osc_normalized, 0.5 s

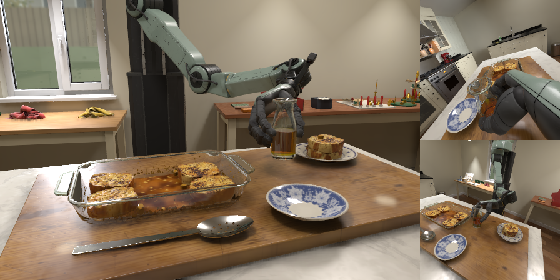R 701 426 146, 80 17 -58, 21 -98 0, 50, tips 20 20 149, 27 87 150, 5 90 150, -16 85 145. Camera 1440 262 331, -96 -1 -27, -1 100 -1

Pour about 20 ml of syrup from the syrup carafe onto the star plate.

[-0.043, 0.090, 0.288, -0.001, -0.005, 0.215, 0.39, 0.000, 0.000, 0.000, 0.000, 0.000, 0.000, 0.000, 0.000, 0.000, 0.000, 0.000, 0.000]
